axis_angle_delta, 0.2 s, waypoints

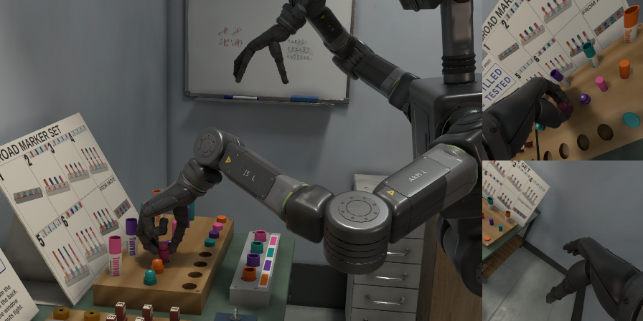R 459 -269 293, 0 0 -100, 100 0 0, 96, tips 15 -12 123, 21 106 124, 4 106 125, -13 107 122, -28 104 102. L 611 224 31, 0 0 -100, -100 7 0, 14, tips 16 -32 124, 24 -61 125, 5 -62 125, -9 -41 61, -21 -40 55. Base. Camera 393 1323 481, 7 -97 -24, -100 -8 3

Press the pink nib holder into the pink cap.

right position: 0.0 0.0 0.0; rotation: -0.12 -0.99 0.03 0.1
left position: -2.3 -2.1 5.1; rotation: -0.08 -0.50 0.86 0.6; gripper: 0.0; thumb: 0.1 -1.8 -0.6; index: -0.2 1.0 -0.3; middle: 0.0 1.1 -0.4; ring: -0.1 0.0 -0.4; little: 0.0 0.0 -0.2
base: 0.1 0.0 0.0
